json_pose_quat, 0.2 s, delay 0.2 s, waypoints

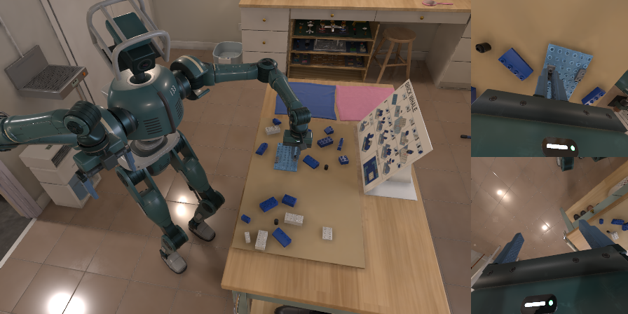R 339 -340 378, 0 0 -100, 0 100 0, 110. L 520 310 56, -2 0 -100, -87 -50 1, 9. Base. Camera 968 -531 1008, -48 51 -71, 76 64 -5
{"right": {"position": [0.339, -0.340, 0.378], "rotation": [0.000, 0.000, 1.000, 0.000], "gripper": 0.110}, "left": {"position": [0.520, 0.310, 0.056], "rotation": [0.004, 0.865, -0.502, -0.006], "gripper": 0.009}, "base": [0.000, 0.000, 0.000]}

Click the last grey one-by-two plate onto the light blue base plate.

{"left": {"position": [0.523, 0.312, 0.046], "rotation": [-0.001, 0.861, -0.508, -0.005], "gripper": 0.000}}
